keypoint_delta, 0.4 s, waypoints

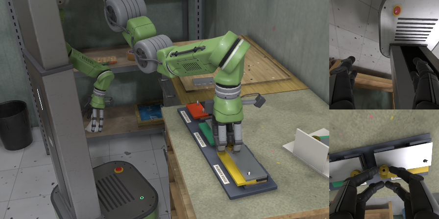R 129 541 734, 0 100 1, 9 1 -100, 21, tips 18 -19 147, 18 19 147, -18 9 143, -18 -7 143. L -410 913 1470, -36 91 -22, 53 0 -85, 126, tips 18 74 147, 18 -74 147, -18 -74 147, -18 74 147. Base. Camera 1465, -3 50 86, 100 5 0

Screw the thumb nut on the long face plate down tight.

R505498489471500492531499507t500497500i500503500m500505501r500494501 L500500500
